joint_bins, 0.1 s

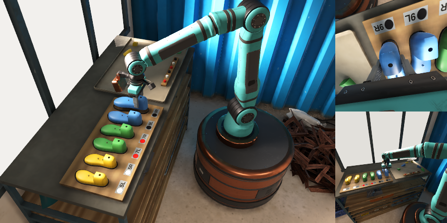R joints -36 2 109 0 69 34, 546 352 66, -1 0 -100, -2 100 0, 48. Camera 61 1299 1025, 24 -68 -70, -94 -34 1

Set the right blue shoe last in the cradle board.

128 128 128 128 127 128 79
